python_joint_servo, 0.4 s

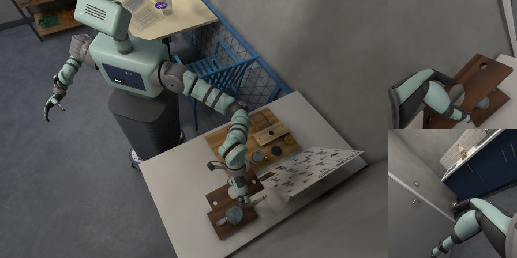R joints -46 37 17 139 67 -16 82, 297 -334 197, 67 73 -10, 69 -67 -28, 81, tips 13 -10 103, 18 89 104, 3 90 105. L joints 13 78 22 95 91 -116 79, 417 605 324, -1 0 -100, -71 -71 1, 75, tips 13 3 104, 17 -86 105, 3 -84 105. Torso joints 291. Base. Camera 628 492 1115, -46 -13 -88, -31 95 3
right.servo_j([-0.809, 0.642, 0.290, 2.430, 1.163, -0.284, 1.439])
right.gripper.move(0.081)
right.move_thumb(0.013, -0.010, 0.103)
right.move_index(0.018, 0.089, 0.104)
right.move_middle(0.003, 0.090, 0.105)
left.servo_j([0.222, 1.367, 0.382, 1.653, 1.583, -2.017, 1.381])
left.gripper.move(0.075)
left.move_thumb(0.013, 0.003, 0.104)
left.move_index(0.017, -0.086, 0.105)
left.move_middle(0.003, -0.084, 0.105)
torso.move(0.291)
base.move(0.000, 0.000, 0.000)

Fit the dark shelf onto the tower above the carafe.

right.servo_j([-0.810, 0.644, 0.289, 2.430, 1.164, -0.281, 1.437])
left.servo_j([0.452, 1.341, 0.240, 1.339, 1.437, -1.861, 1.102])
left.gripper.move(0.060)
left.move_thumb(0.014, -0.033, 0.102)
left.move_index(0.016, -0.062, 0.108)
left.move_middle(0.003, -0.070, 0.105)
